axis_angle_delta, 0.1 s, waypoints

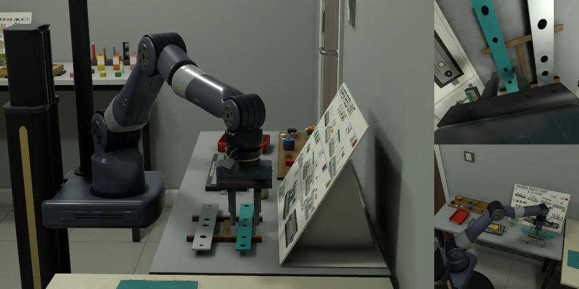R 422 -490 28, 0 0 -100, -100 1 0, 37. Base. Camera 464 -1880 570, -7 96 -27, 100 6 -2

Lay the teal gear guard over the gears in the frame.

position: 0.0 0.0 -0.3; rotation: -0.60 -0.35 -0.72 0.3
base: 0.0 0.0 0.0
